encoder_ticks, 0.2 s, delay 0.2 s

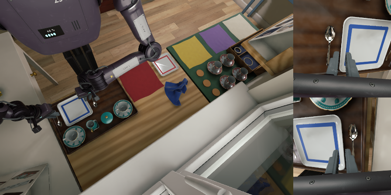R joints 24 82 -79 122 -36 -18 107, 221 -254 70, -2 28 -96, 8 -96 -28, 13. L joints 30 22 -86 108 -59 -55 154, 205 -66 72, 3 -27 -96, 8 -96 27, 13. Torso joints 856. Base. Camera 580 23 886, -25 26 -93, 48 87 12
2316,2981,1149,3441,1636,1843,3268,13,2394,2294,1064,3280,1372,1426,3806,13,856,0,0,2048

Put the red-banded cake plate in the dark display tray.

2339,3047,1170,3498,1600,1873,3296,13,2358,2293,1151,3338,1221,1399,3891,13,855,0,0,2048
